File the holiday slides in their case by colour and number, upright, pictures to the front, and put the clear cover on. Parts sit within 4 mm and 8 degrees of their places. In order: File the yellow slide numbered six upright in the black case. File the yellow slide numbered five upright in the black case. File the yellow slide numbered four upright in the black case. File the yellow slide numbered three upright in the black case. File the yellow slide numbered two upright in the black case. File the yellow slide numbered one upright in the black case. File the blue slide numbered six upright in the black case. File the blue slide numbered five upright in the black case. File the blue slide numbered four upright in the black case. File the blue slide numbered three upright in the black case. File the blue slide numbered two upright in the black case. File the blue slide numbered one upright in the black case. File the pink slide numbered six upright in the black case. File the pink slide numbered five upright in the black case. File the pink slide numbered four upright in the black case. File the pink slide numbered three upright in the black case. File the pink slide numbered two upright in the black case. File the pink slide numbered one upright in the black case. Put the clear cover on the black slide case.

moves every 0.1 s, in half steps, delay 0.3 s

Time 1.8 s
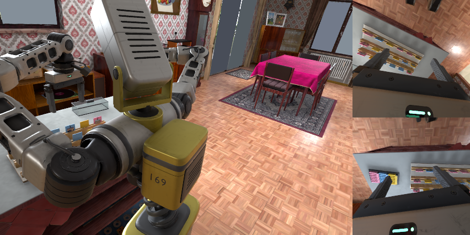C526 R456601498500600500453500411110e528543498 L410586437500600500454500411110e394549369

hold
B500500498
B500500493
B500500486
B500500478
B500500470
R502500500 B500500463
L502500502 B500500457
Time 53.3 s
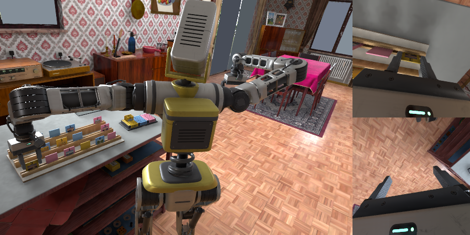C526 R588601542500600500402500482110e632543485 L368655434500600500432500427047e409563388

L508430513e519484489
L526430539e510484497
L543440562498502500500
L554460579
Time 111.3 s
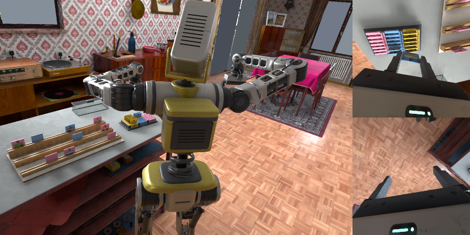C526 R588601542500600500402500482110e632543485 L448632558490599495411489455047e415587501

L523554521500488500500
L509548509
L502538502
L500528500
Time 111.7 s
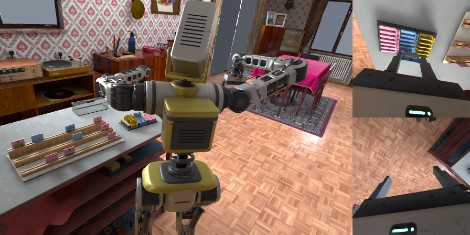C526 R588602542500600500402500482110e632543485 L457639565490599492425487436047e426589508

L500522500
L500514500
hold
hold
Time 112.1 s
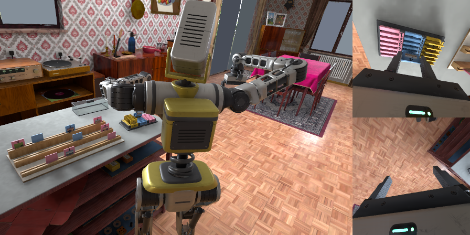C526 R588601542500600500402500482110e632543485 L458648567491599492425488434047e429593508

hold
L502498500
L504498499
L504500499500498500500
L502506500
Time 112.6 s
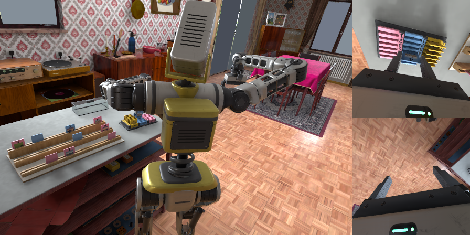C526 R588601542500600500402500482110e632543485 L458650567491599492425488435047e429594508

L500510500
L502510502
L502510502
L502510500502500500500
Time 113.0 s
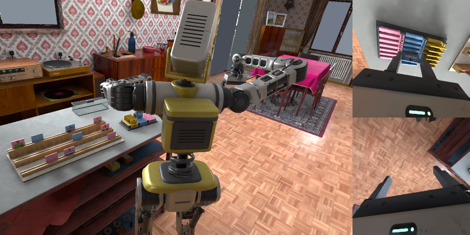C526 R588601542500600500402500482110e632543485 L459650567491599492426488434047e429594508

L500510500504500497500
L500510500505500493500
L500510498507500491500
L500510498507500493500
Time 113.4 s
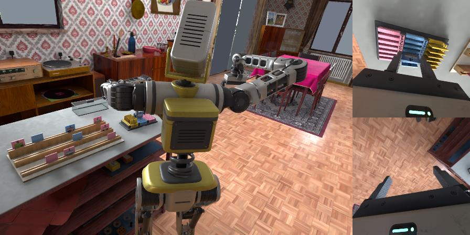C526 R587601542500600500402500482110e632543485 L459652566491599492426488434047e430595508

L500510500507500493500
L500512500507500491500
L500508500505500493500
L500504500
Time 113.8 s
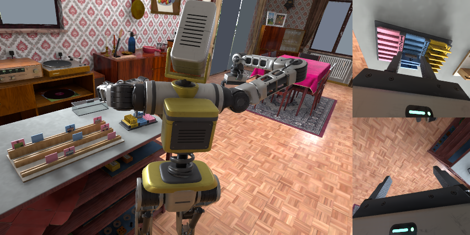C526 R587601542500600500402500482110e632543485 L459654566495600497426494433047e426597505

hold
hold
L500502500500500498510
L500500500500500498506
L500500500500500500500
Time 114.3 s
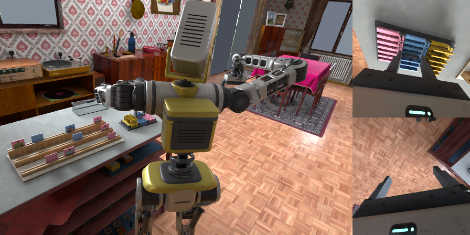C526 R588601542500600500402500482110e632543485 L459656566499600500426499433047e424598503

hold
L500494500
L498480500
L495462497
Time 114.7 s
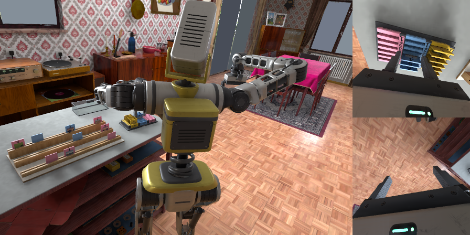C526 R588601542500600500402500482110e632543485 L459656566500600500425500433053e424598503

L491444491
L475438479e464470487
L452442459
L429456440500498500500
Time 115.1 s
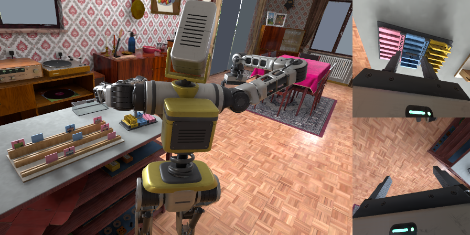C526 R588601542500600500402500482110e632543485 L458652566500600500425500433053e423597503

L419474431
L417488429498498500509
L417494429498498500500
L417496427
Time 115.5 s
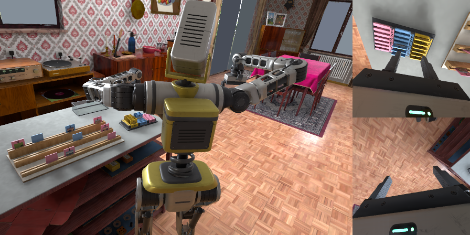C526 R588601542500600500402500482110e632543485 L449640558500600501426500433053e411592496

L417498427500498500500
L417498429e453476412
L417498429498498500500
L417496427498496500500
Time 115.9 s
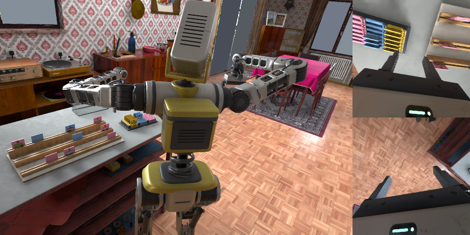C526 R588601542500600500402500482110e632543485 L431638542500600500427500432062e396591479

L417498427
L417498429500498498500
L417496429
L417496427500498500500
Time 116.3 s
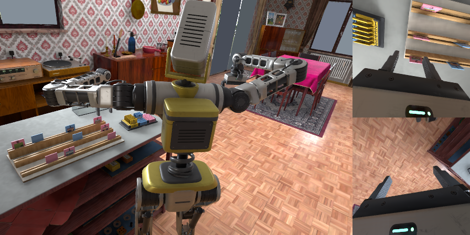C526 R588601542500600500402500482110e632543485 L415637529500600500428500431062e387585459

L417498429
L417498429500496500500
L417498427
L417498427
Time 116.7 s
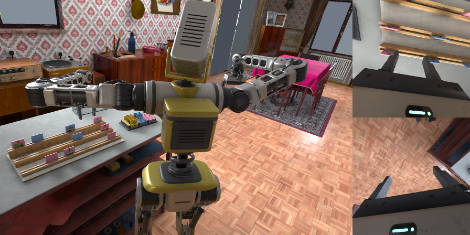C526 R588601542500600500402500482110e632543485 L394637512500600500429501430062e384578440

L417498429498498500500
L417500429e514482456
L417502427500498500500
L422508433
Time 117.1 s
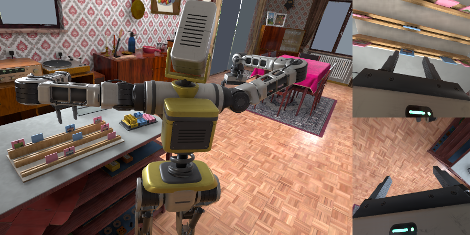C526 R588601542500600500402500482110e632543485 L376636496501600501430501428062e386569425

L431516439500498502500
L449524457
L472526476
L491522493498500500500
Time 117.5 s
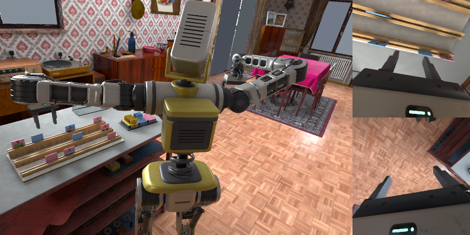C526 R588601542500600500402500482110e632543485 L359637481501600501431501427062e389565418

hold
L500504502
hold
hold
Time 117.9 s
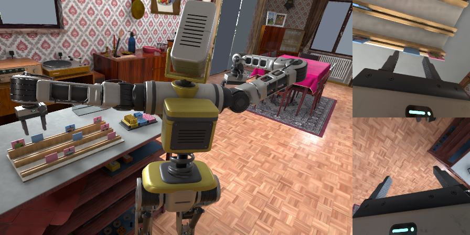C526 R588601542500600500402500482110e632543485 L351642475500600500432501427062e389565417

hold
L500514500
L500526500
L500532500
L498528500
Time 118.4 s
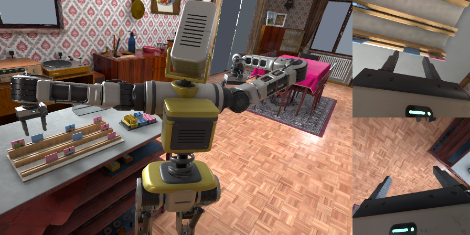C526 R588601542500600500402500482110e632543485 L351642475500600500432500427062e389565418

L500516498
L500504500
hold
L500500500498500500482
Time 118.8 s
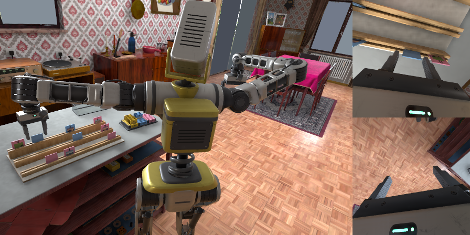C526 R588601542500600500402500482110e632543485 L351647475500600500432500427062e388566419

hold
L500500500
hold
L500500500500500500495
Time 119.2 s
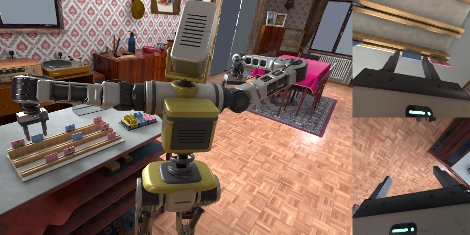C526 R588601542500600500402500482110e632543485 L351649475500600499432500427047e388566420

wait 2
L500484500
L500466502
L505446505
L516436512500502500500
L537442529502514500500
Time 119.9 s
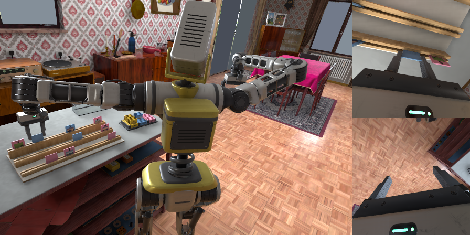C526 R588601542500600500402500482110e632543485 L351648475500600499432499427047e388566419

L553456545502526500500
L555474547500534500500
L548488541500538498500
L544494536502538498500
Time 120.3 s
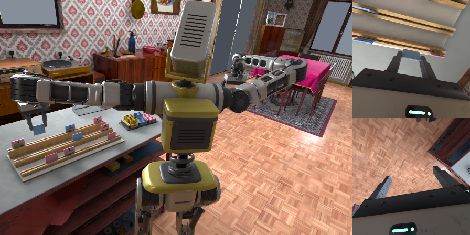C526 R588601542500600500402500482110e632543485 L355635478500600500429500430047e389564417

L541496534502538498500
L541498534502538498500
L541500534502538498500
L541500532500536498500
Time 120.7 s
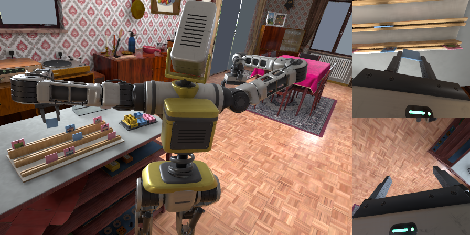C526 R588601542500600500402500482110e632543485 L366632487500600500413500451047e388566419

L541500532500536500500
L541500532500538500500
L541500534502538498500
L541500534502538498500
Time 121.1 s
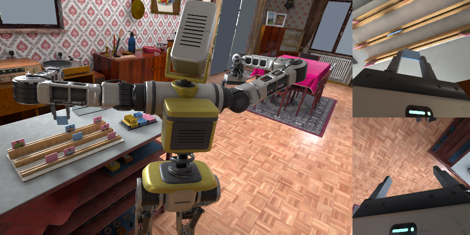C526 R588601542500600500402500482110e632543485 L374631494502600501403502474047e387568424

L541500532500538498500
L541500532500538498500
L541500534500536498500
L541500532500536500500
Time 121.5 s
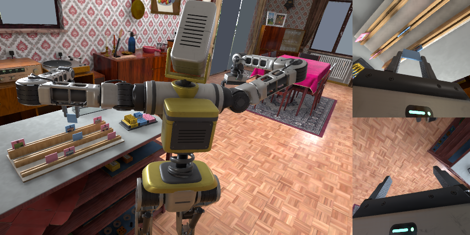C526 R588601542500600500402500482110e632543485 L383631501503600501400503502047e385571429

L539500533500538500500
L539500533500538498500
L541500532498538498500
L541500532498536498500e503516548
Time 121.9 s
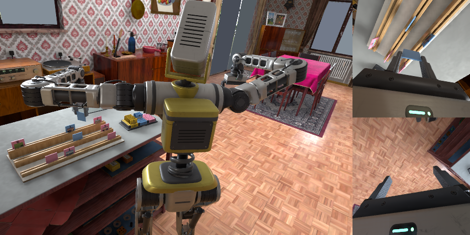C526 R588601542500600500402500482110e632543485 L393631509503600499406503533047e384576437

L541500534500536498500e503508546
L541500532500538500500e504510544
L539500533500538500500e509520549
L541500532500538498500e511518549
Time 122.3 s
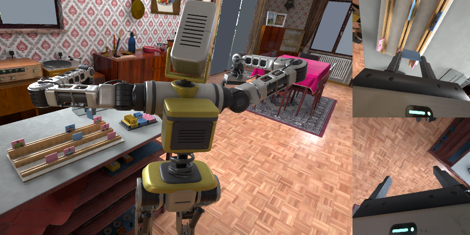C526 R588601542500600500402500482110e632543485 L402631516504600497419505558047e385580447

L541502532498536498500e511512547
L539500533500536500500e513512549
L539498533500538500500e515512548
L539498533500538500500
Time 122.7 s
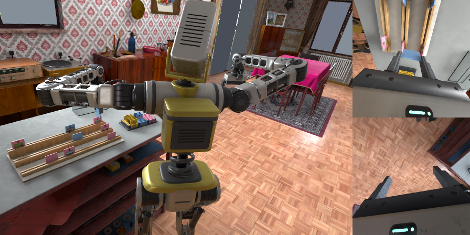C526 R588601542500600500402500482110e632543485 L409631522504600496436506577047e386583457

L541500532498538500500
L541502532498538498500
L539500535498538500500
L539500533500536500500
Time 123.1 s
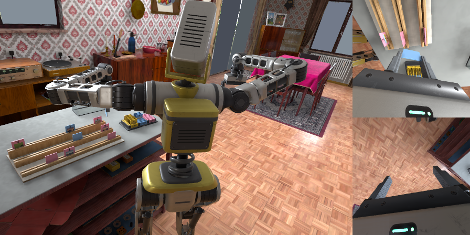C526 R588601542500600500402500482110e632543485 L419631530502600494463506593047e390586467

L541500532500536500500
L539500533498538500500
L539500535498538500500
L539500535500536500500
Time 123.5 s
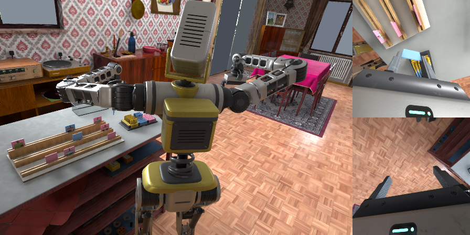C526 R588601542500600500402500482110e632543485 L428631537501600492490508599047e395588478

L539498533500536500500
L539500533498538500500
L539502533498538500500
L539502533500538502500
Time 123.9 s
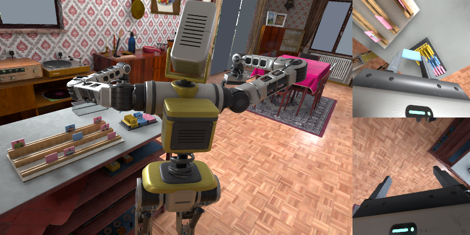C526 R588601542500600500402500482110e632543485 L437631544498600491518509598047e401588488

L541504532500538502500
L541508534500538500500
L542512536498536500500
L548522541500534502500
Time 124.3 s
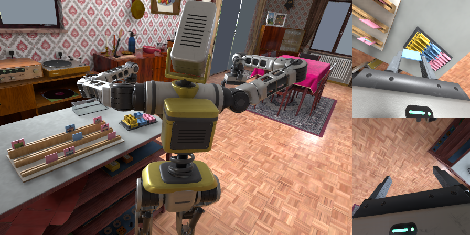C526 R588601542500600500402500482110e632543485 L445631551495599491545510589047e409588496

L553536545500532502500
L541548534500522500500
L523554521500510500500e530514512
L507548509
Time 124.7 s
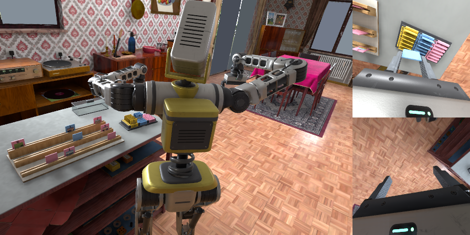C526 R587601542500600500402500482110e632543485 L455634559492599492567512573047e419587504

L502536502
L500528500
L500522500
L500512500
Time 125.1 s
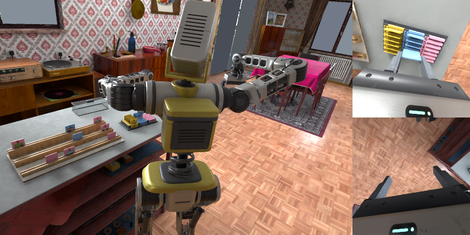C526 R588601542500600500402500482110e632543485 L461644564490599492575513565047e427590508

L500504500
hold
hold
L500502498
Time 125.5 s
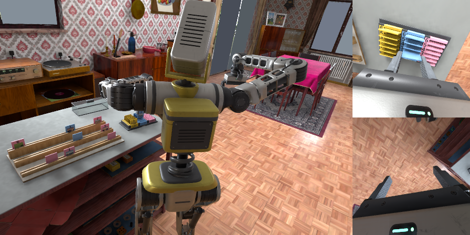C526 R588601542500600500402500482110e632543485 L461649564490599492574512566047e428593507

L502508498
L502512498
L502510502
L503508504500500498500
L502510502
L500512500502500498500
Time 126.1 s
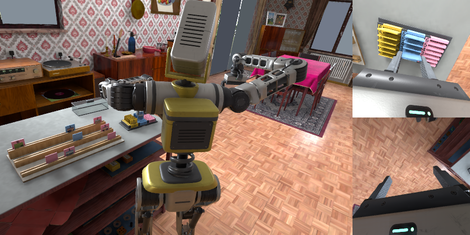C526 R588601542500600500402500482110e632543485 L461651564490599492574512566047e428593507

L500512500505502495500
L498510498507500493500
L498510498507500491500
L498510498507500491500
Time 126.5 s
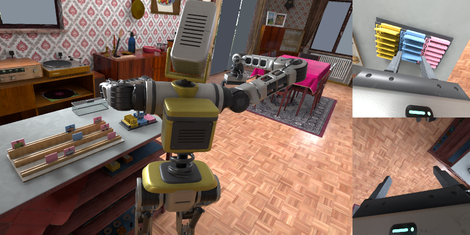C526 R587601542500600500402500482110e632543485 L461653564491599492574512566047e428594507

L500510498507500493500
L500510500507500495500
hold
hold
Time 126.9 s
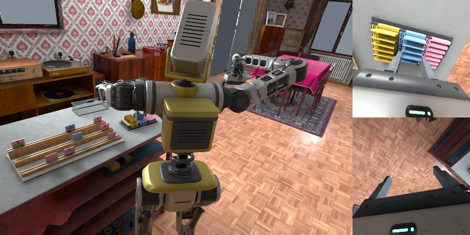C526 R588601542500600500402500482110e632543485 L461655564496600496575505566047e424596504

L500500500
L500500500500500498510
L500500500500500498506
L500500500500500500500
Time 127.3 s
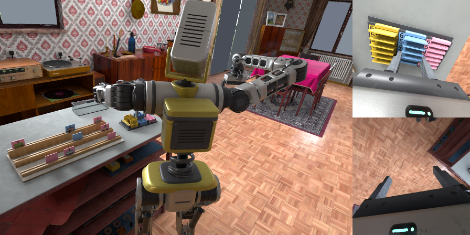C526 R588601542500600500402500482110e632543485 L461656564500600500575500566047e422597503

L500490500
L500476500
L495458497
L491442491
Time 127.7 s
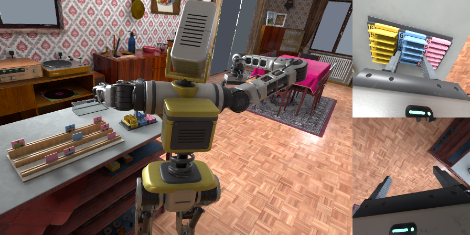C526 R588601542500600500402500482110e632543485 L461656564500600500575500566053e422597503

L474440471
L452444448500498500500
L436460433500496500500e423480440
L430476423498496500509
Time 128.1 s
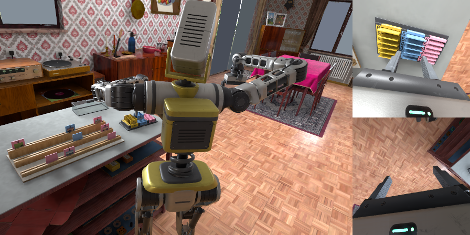C526 R588601542500600500402500482110e632543485 L460650563500600500575500566053e420594502

L428490422498496500500
L426498420
L426500420498496498500
L428500420
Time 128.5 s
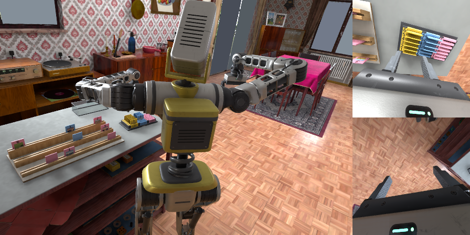C526 R587601542500600500402500482110e632543485 L449639552500600501574499567053e405590491

L428500422500496500500
L428500422
L426500422498498500500
L428500422498496500500
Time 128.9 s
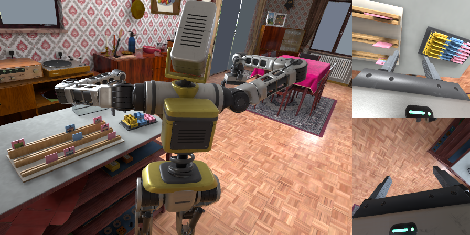C526 R588601542500600500402500482110e632543485 L433638535500600500572499569062e392588472

L428500422
L428500422500496500500
L426504420
L428506420498496500500
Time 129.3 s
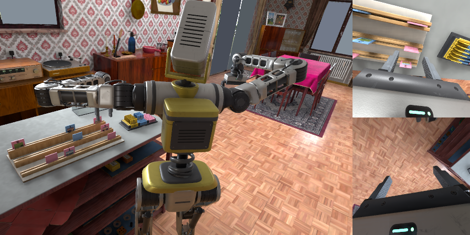C526 R588601542500600500402500482110e632543485 L416638516500600500570500571062e385582450

L435514429
L445522441
L464526463500500500500
L484524484
